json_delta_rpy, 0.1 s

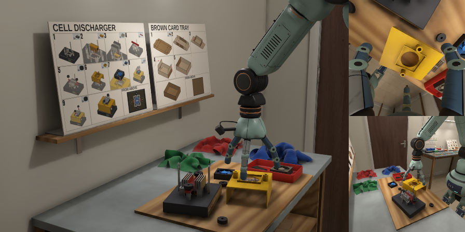R 418 -75 105, -1 1 -100, 20 -98 -1, 142, tips 0 -86 145, 73 43 145, -73 42 145. Base. Camera -24 1043 495, 52 -83 -20, -85 -53 -1

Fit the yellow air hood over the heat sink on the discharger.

{"arm": {"position": {"x": -0.4, "y": -0.2, "z": -0.9}, "rotation": {"roll": 0.1, "pitch": 0.1, "yaw": 0.1}}}
